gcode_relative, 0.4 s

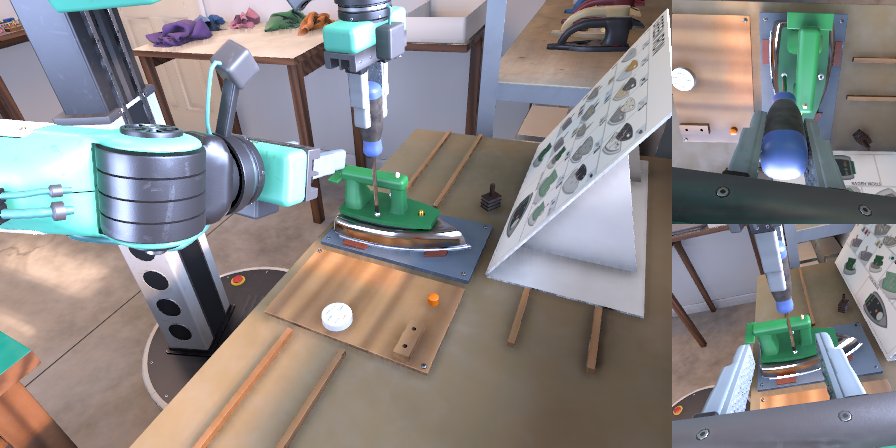R 403 -367 1032, 32 88 -35, 94 -34 -1, 52. L 454 -229 1023, -1 0 -100, 48 88 0, 29. Base. Camera 528 -794 1254, -20 79 -58, 98 17 -11

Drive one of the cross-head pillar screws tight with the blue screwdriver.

T2 G91 G1 X0.6 Y0.5 Z0.3 A0.4 B-0.3 C47.9 S17.9
